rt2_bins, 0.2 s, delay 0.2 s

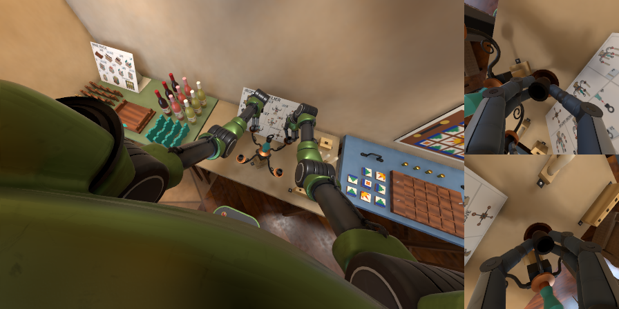R 674 -112 1010, -23 -20 -95, -69 -65 30, 21, tips 0 -19 144, 12 19 146, -12 18 146. L 676 117 1010, -28 -10 -95, 89 35 -30, 21, tips 0 19 144, 12 -18 146, -12 -21 146. Base. Camera 94 24 1827, 39 16 -91, 38 -92 0

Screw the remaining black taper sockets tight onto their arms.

0 128 128 128 128 129 126 243 128 128 128 128 128 128 128 128 128 128 128 128 128 128 125 242 128 128 128 128 128 128 128 128 128 128 128 128
